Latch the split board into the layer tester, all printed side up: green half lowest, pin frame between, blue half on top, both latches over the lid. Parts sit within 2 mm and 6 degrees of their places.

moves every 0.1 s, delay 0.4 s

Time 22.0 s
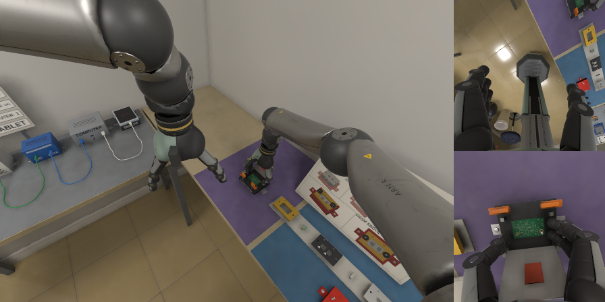C546 R532673381486599495445496584064t500458644i523538646m500539647r477596635e559571317 L478588317500600500600500499126t500576645i523426647m500426647r477426647e407499295

R503493494500499500500r500502498
R506483488500496500500r500503497
R512477479500492500500m500501500
R519477468500487500500r500504497
R526480459500485499500
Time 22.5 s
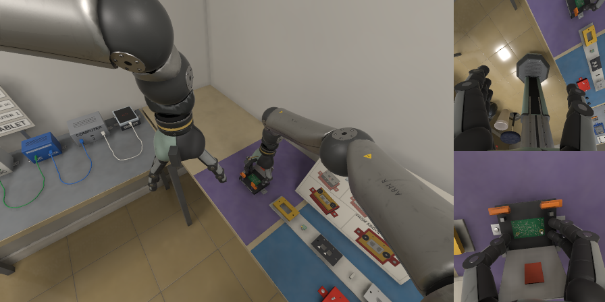C546 R532673380486599495445497583064t500458644i523540647m500539647r477600632e562571318 L478588317500600500600500499126t500576645i523426647m500426647r477426647e407499295

R532483455501486499500r500502498
R537487452500488499500i500501500m500501500
R541490452500490499500e551488474
R543492453500492500500e549488470
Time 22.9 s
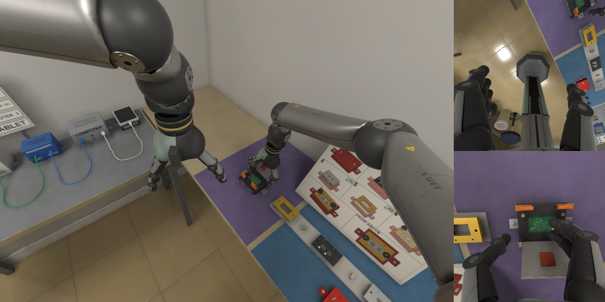C546 R537665372487599494436496576064t500458644i523540647m500540647r477601631e578564316 L478588317501600500600499499126t500576645i523426647m500426647r477426647e407499295

R544493454500494500500
R545495455500495499500t500499501
R545496455500495499500
R545497456500496499500t500499500
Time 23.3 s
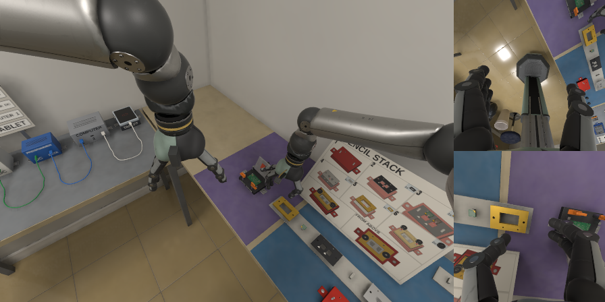C546 R553660353490599493423497563065t500458644i523541647m500540647r477603629e604559306 L478588317500600500600500499126t500576645i523426647m500426647r477426647e407499295

R545498457500496499500
R545498457501496499500t500499500i500501500m500501500
R546497457501497499500
R545497457500497499500
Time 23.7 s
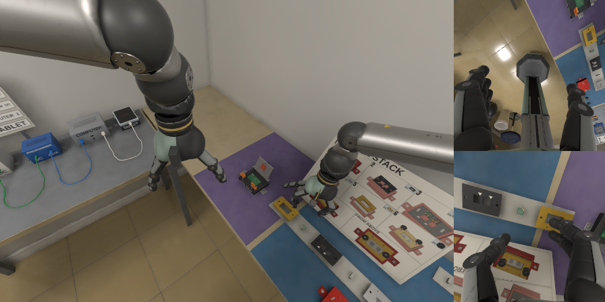C546 R573657333491599494417496556066t500458645i523541647m500541647r477602629e624556288 L478588317500600500600500499126t500576645i523426647m500426647r477426647e407499295

R546498457500497499500
R546498458501497499500i500501500m500501500
R546498458501498499500
R546499458501498499500
